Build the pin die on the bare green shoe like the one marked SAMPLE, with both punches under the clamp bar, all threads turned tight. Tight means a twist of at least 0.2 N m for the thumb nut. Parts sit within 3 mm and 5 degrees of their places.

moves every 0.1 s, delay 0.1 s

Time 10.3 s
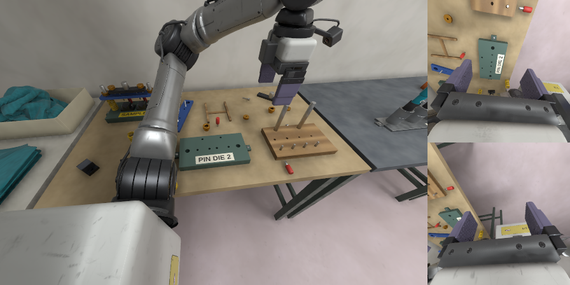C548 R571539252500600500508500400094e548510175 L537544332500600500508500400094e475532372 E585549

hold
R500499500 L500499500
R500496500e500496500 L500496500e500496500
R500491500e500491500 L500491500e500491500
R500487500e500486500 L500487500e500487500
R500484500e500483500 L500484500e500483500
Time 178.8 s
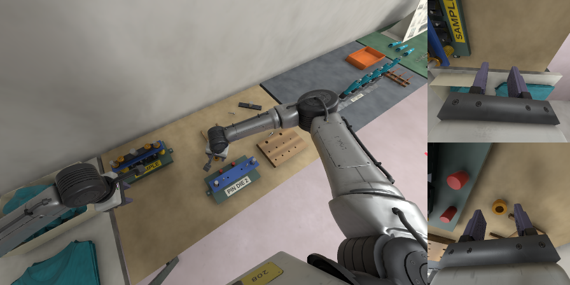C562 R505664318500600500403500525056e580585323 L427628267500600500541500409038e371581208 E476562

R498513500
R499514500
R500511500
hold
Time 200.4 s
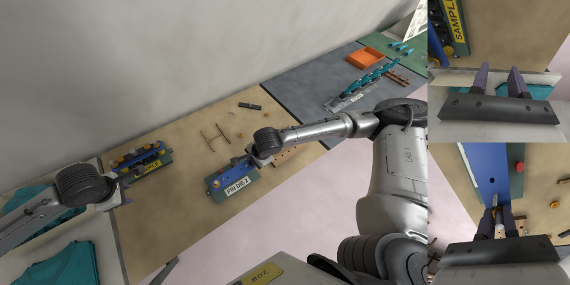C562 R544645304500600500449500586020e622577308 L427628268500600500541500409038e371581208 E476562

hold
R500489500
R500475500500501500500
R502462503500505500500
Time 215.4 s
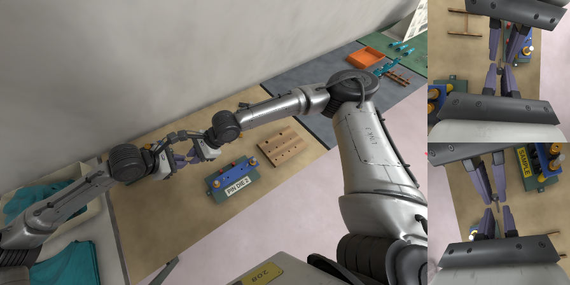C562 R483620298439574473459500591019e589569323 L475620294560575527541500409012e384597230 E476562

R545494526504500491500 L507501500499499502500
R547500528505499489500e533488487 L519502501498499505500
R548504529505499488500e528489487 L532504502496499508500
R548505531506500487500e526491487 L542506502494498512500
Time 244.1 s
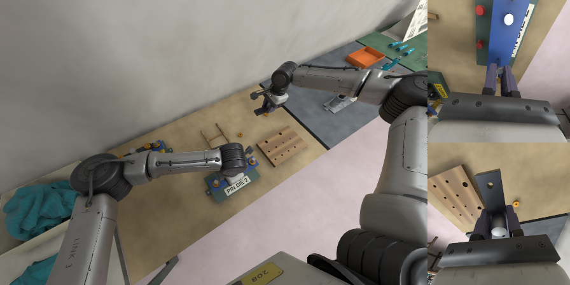C562 R567633367500600500459500591030e619560310 L515640287500600500551500414012e435588272 E476562

L500517501
L500518500
L501515500
L500509500
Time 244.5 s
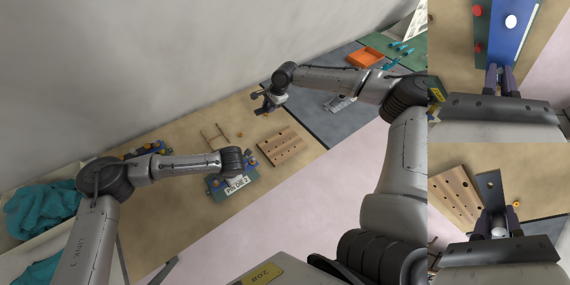C562 R567633367500600500459500591030e619560310 L515646287500600499551500414012e435591271 E476562

L500503500
hold
hold
L500501501500500500510
L500501501500500500509
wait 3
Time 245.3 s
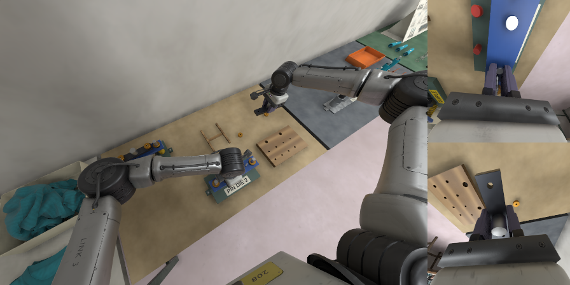C562 R567633367500600500459500591030e619560310 L515648287500600500551500414013e435592271 E476562

hold
R497497494 L500492500
R490494484 L500481500e498487503
R483492472500499500500 L497469500e495479504
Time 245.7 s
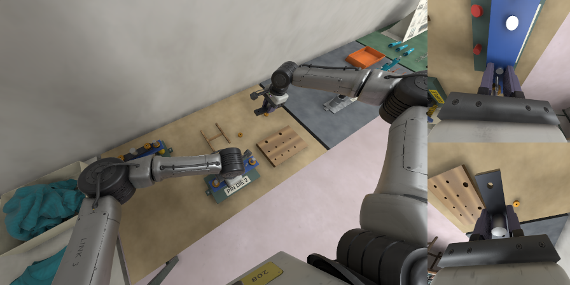C562 R566633366500600500459500591030e619560310 L515647287500600500551500414021e435592271 E476562

R478491463500498500500 L493459499
R475490457 L486455498
R474490455499498500500 L477457497
R473490455499498500500e499493500 L468463495
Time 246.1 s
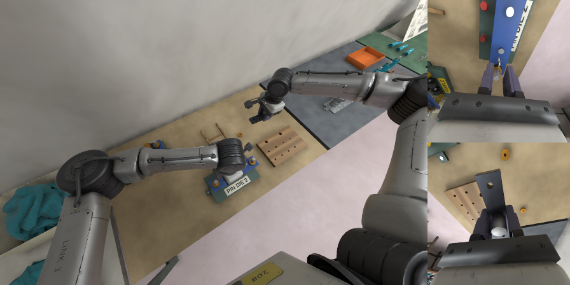C562 R557630351500600501458500591030e622558308 L512630287500600500551500414021e431582272 E476562

R473491456500498500500e494492503 L462471493
R473493455500498500500e492494505 L457479493500500500500
R473494454499497501500e488496507 L454487492
R473495454e484494509 L451493491
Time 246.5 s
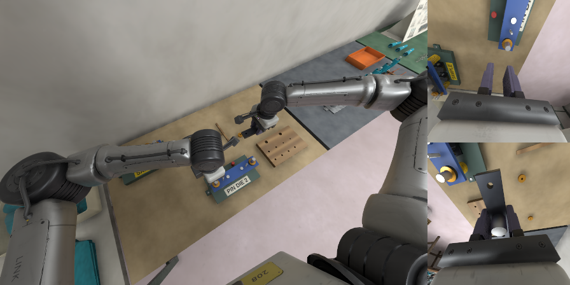C562 R546627331501600501455500589030e621556309 L496617284500600500551500414021e415574266 E476562

R473496455500498500500e479494512 L450498491
R473498455500498500500e474495514 L451502492
R473501454499498500500e468496516 L451506492
R474506456499498500500e462500517 L452509492
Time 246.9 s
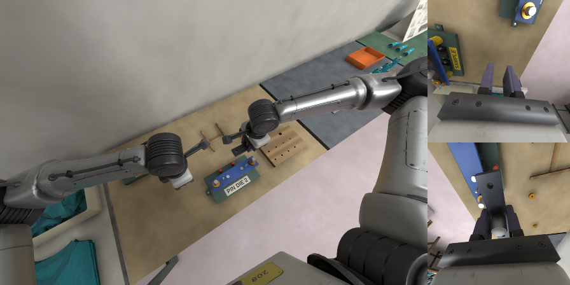C562 R534625311500600501452499588030e612554314 L474615280500600500551500414021e397573253 E476562

R475514459500498500500e458506518 L452511491
R482520469499498500500e463511514 L454515492
R490523483e477514509 L456518492
R497518495e490514504 L464519494
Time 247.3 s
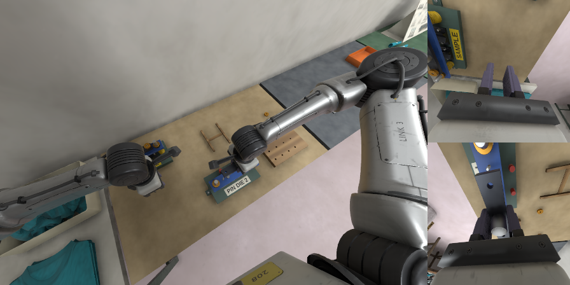C562 R524631294500600500449500586030e596556321 L453620276500600500551500414021e382575235 E476562

R500508499e496507501 L474518496
R501500501 L485513498
hold
L500501500
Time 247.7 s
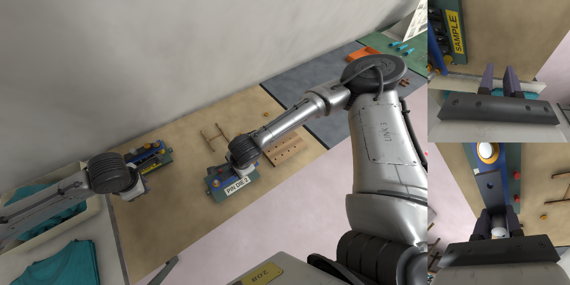C562 R523637292500600500449500586030e593559322 L440628274500600500551500414021e376578224 E476562

hold
hold
R499503500
R499506501
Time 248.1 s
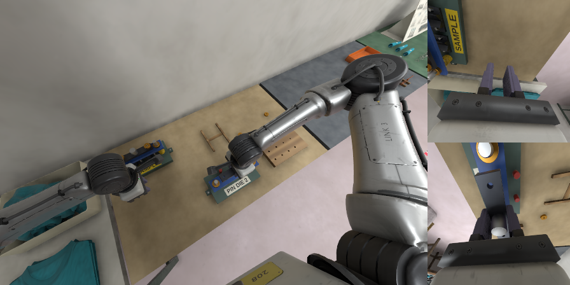C562 R523637292500600500449500586030e593559322 L440628274500600500551500414021e376578224 E476562

R500508501
R500506500
R500503500
hold
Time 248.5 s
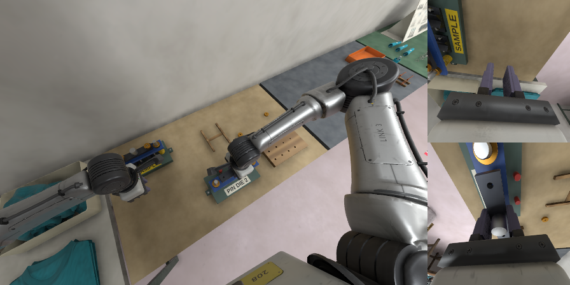C562 R523640292500600500449500586030e592562322 L440628274500600500551500414021e376578224 E476562

hold
hold
R500504500
R500509500
R500510500
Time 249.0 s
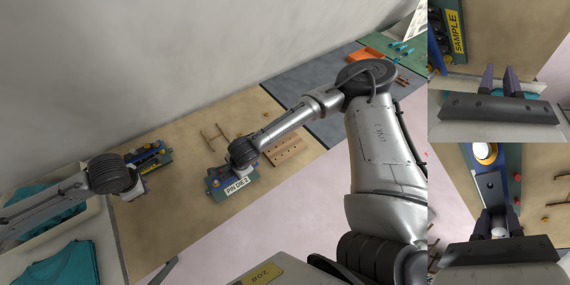C562 R523641293500600500449500586030e592563323 L440628274500600500551500414021e376578224 E476562

R500508500
R500504500
hold
hold
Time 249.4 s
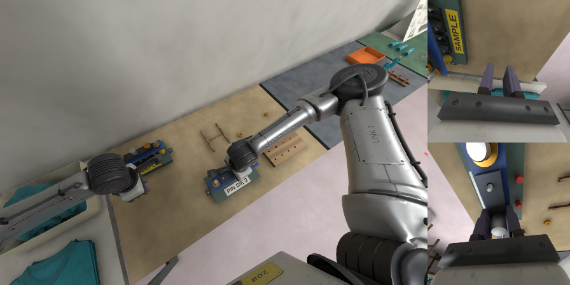C562 R523645292500600500449500586030e591565323 L440628274500600500551500414021e376578224 E476562

R500501500500500500514
hold
hold
hold
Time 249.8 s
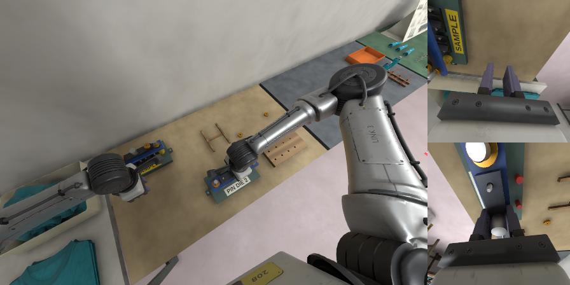C562 R523645292500600500449500586034e591565323 L440628274500600500551500414021e376578224 E476562

hold
hold
R500497500
R500485500e502488499
R500471501e506478498
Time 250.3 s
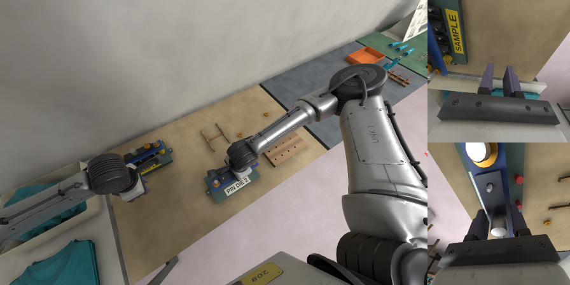C562 R523645292500600500449500586044e591565323 L440628274500600500551500414021e376578224 E476562

R501458502e509471495
R502455506500499500500
R506475524500498500500
R510499541500497500500
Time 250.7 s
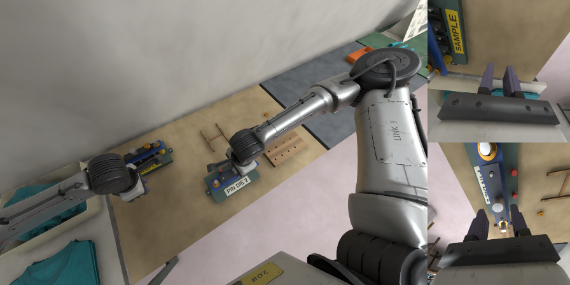C562 R524629294500600500448500586044e595554321 L440628274500600500551500414021e376578224 E476562

R512515548500495500500
R512521548500494500500
R512525548500494500500e507509498
R511526547501494500500e502509500
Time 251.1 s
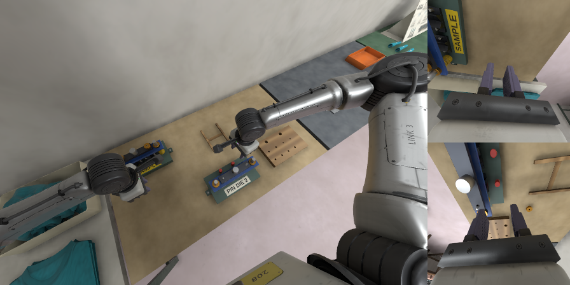C562 R528632313500600500443500582044e604557318 L440628274500600500551500414021e376578224 E476562

R511528546501494500500
R511530544500494500500
R511531543500494500500
R511532542501495500500
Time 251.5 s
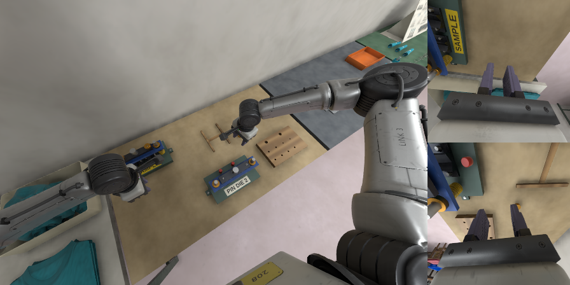C562 R533645333500600499435501576044e605562318 L440629274500600500551500414021e376578224 E476562

R510535540501495500500
R509536535501496500500
R505533524501497500500e485515505
R502528512501498500500e487513504
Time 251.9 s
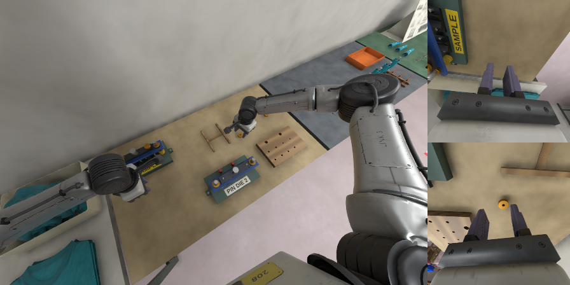C562 R537659350500600499430500571044e600571320 L440629274500600500551500414021e376578224 E476562

R501516505
hold
R500500500
hold
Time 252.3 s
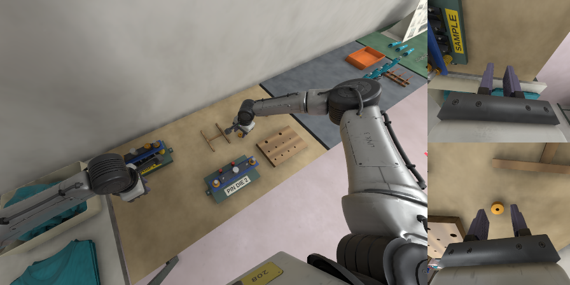C562 R538667354500600500429500570044e597574321 L440628274500600500551500414021e376578224 E476562

hold
hold
R501506500
R501512499
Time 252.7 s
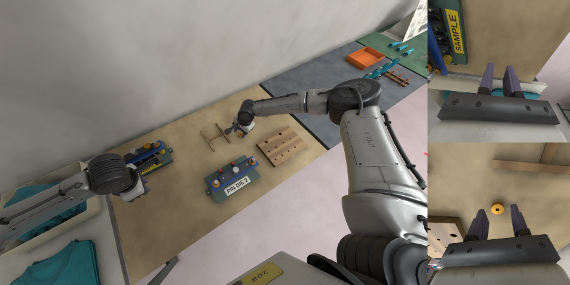C562 R538667353500600500429500570044e597574321 L440628274500600500551500414021e376578224 E476562

R501514498
R500512499
R500507500
hold
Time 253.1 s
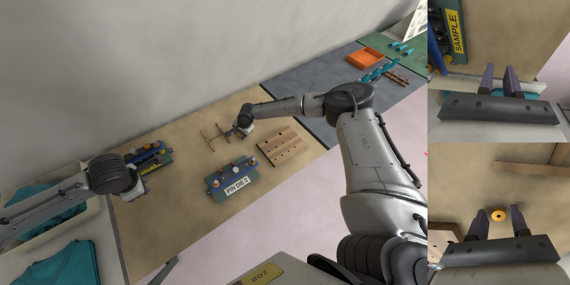C562 R538672353500600500429500570044e596577321 L440628274500600500551500414021e376578224 E476562

hold
R501500500500500500460
R500500500500500500460
R500500500500500500460
R500500500500500500460
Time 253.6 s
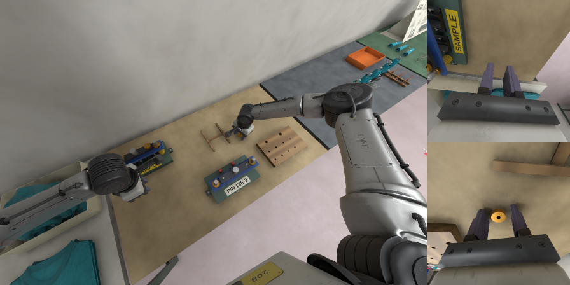C562 R538673353500600500429500570042e596577321 L440628274500600500551500414021e376578224 E476562

hold
hold
R500498500
R500488499500499500500
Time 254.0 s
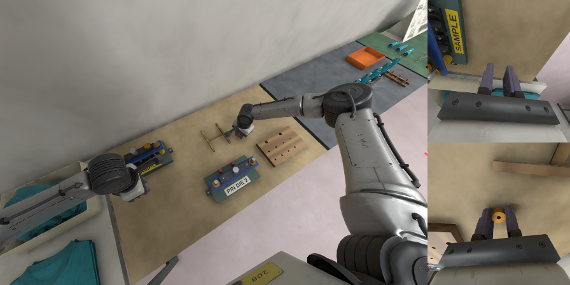C562 R538673353500600500429500570026e596577321 L440628274500600500551500414021e376578224 E476562

R500475496
R500464487500498500500e514477497
R499460477499496500500
R498460470499495500500
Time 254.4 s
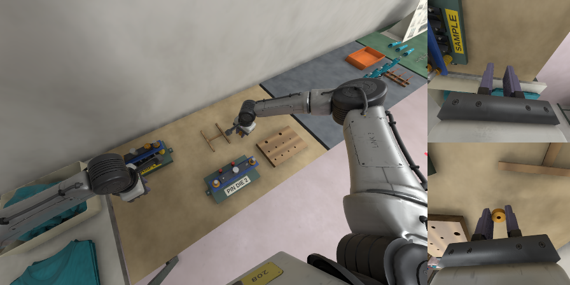C562 R538663350500600501428499569026e600571320 L440628274500600500551500414021e376578223 E476562

R498462466500494500500
R498465463500494500500
R498466461499494499500e512483493
R497468459499494499500e510483494
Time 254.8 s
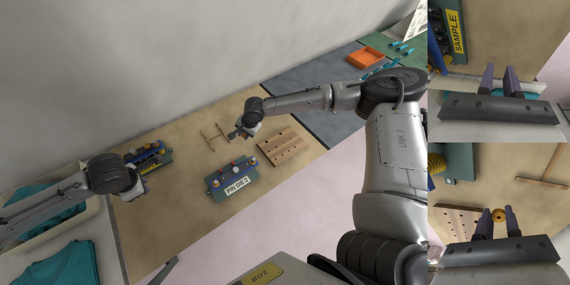C562 R538646336499600501422499563026e608562316 L440628274500600500551500414021e376578224 E476562

R497471458499494500500e509486494
R498474456499494500500e509490494
R498478454499494500500e505491496
R497487453500495500500e499494500
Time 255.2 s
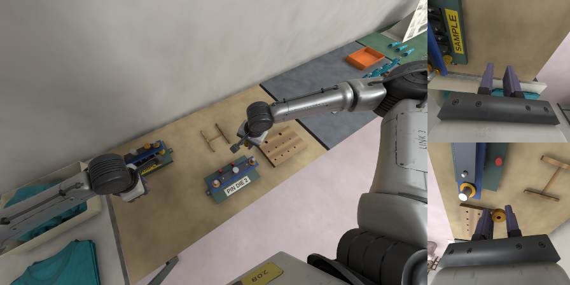C562 R537633318500600500417500555026e613557314 L440628274500600500551500414021e376578224 E476562

R497499457500496500500e494498504
R498512472499497500500
R500519488
R500514497
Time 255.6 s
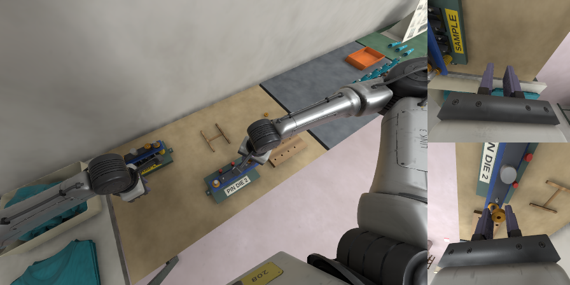C562 R536633301500600500413500550026e611557315 L440629274500600500551500414021e376578224 E476562

hold
hold
hold
hold
R500505500
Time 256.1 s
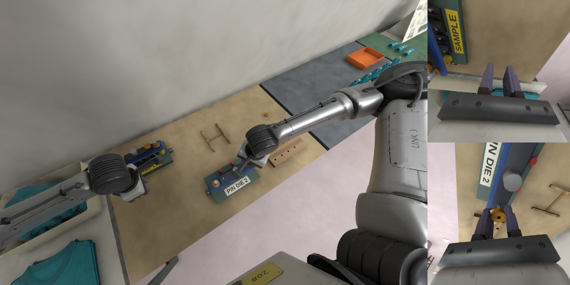C562 R536636300500600500413500550026e610559315 L440629274500600500551500414021e376578224 E476562

R500510500
R500510500
R500508500
hold
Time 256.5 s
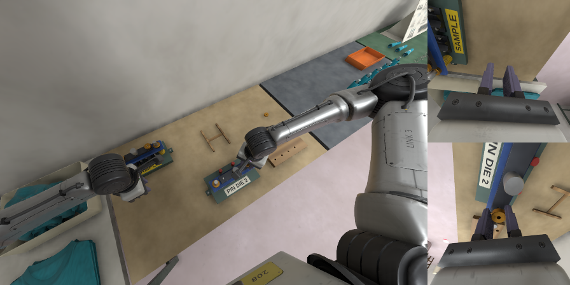C562 R536640300500600500413500550026e609560316 L440629274500600500551500414021e376578224 E476562

R500501500
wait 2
R500502500
R500504500500502500500
R500503500500514500500
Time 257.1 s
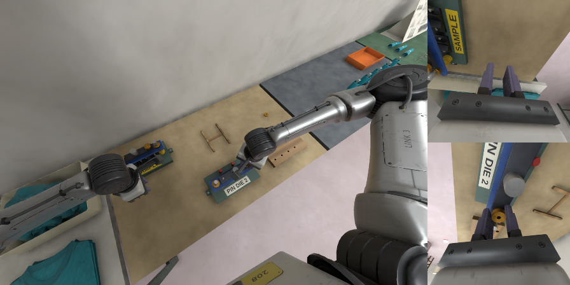C562 R536641300500600500413500550026e609561316 L440629274500600500551500414021e376578224 E476562

R500501500500527500500
R500501500500534500500
R500501501500532500500e501504499
R500501501500520500500
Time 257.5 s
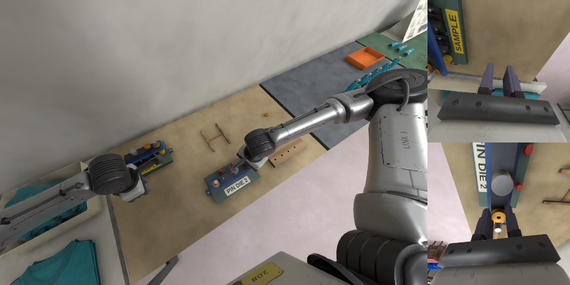C562 R536641300500600500435500576026e610564316 L440629274500600500551500414021e376578224 E476562

R500501500500508500500
hold
hold
R500501500500500500510
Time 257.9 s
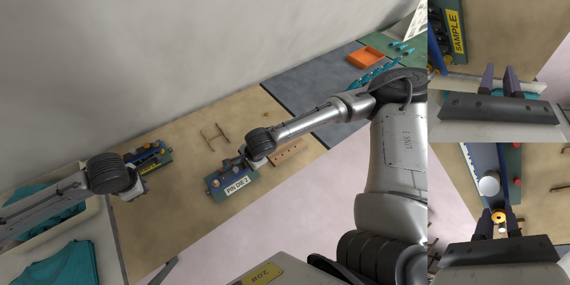C562 R536640300500600500450500586026e610563316 L440627274500600500551500414021e376577224 E476562

R500501500500500500503
R498501500
R488502499
R480501497
R486501494
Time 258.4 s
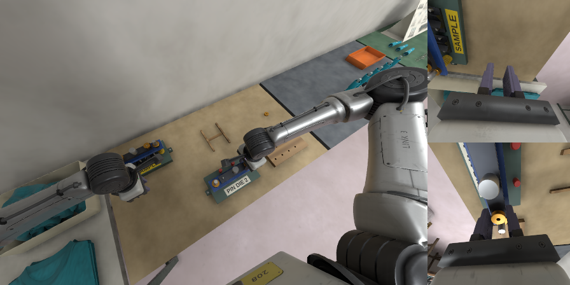C562 R534640300500600500450500586029e607563317 L441627274500600500551500414021e376578224 E476562

R501500494
R523500502
R537500512e542496479
R527500514
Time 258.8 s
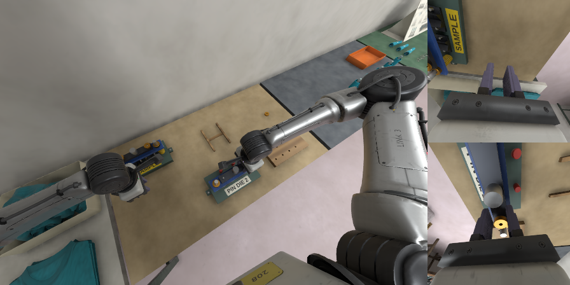C562 R534641299500600500450500586029e608563317 L440627274500600500551500414021e376578224 E476562

R503500509
R476501498
R462500488
R474500486
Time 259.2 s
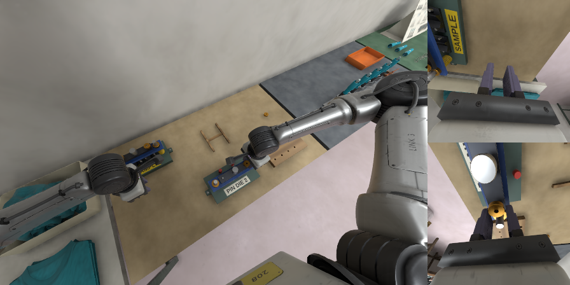C562 R537642302500600500450500586029e611563315 L441628274500600500551500414021e376578224 E476562

R497500491
R523500502
R538500512
R527500513
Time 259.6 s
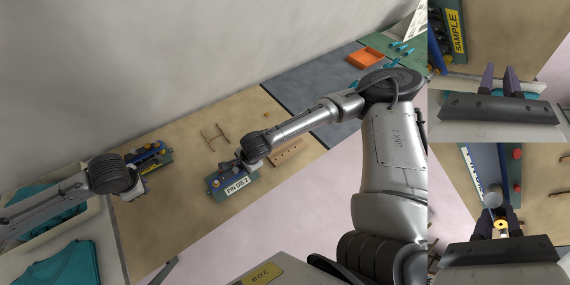C562 R534642299500600500450500586029e608564317 L440628274500600500551500414021e376578224 E476562

R503500509
R476500498e474496515
R462500488e455496523
R474500487e467499515
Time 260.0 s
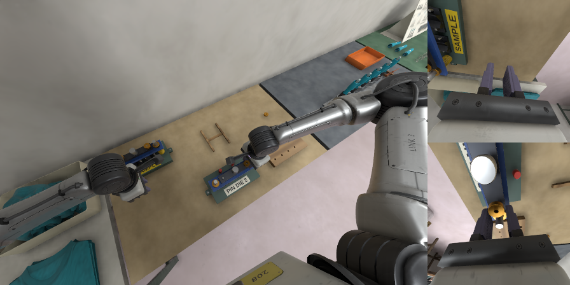C562 R537641302500600500450500586029e611563315 L441628274500600500551500414021e376578224 E476562

R496500491e494503502
R523500501e527501488
R538500512e544498478
R527500514e531500483
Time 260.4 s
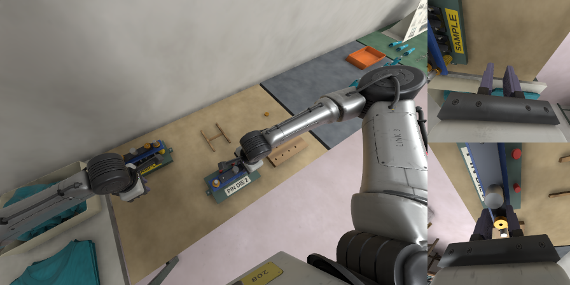C562 R534641299500600500450500586029e608563317 L440628274500600500551500414021e376578224 E476562

R503501509e505499498
R477501498
R462500489
R473499486
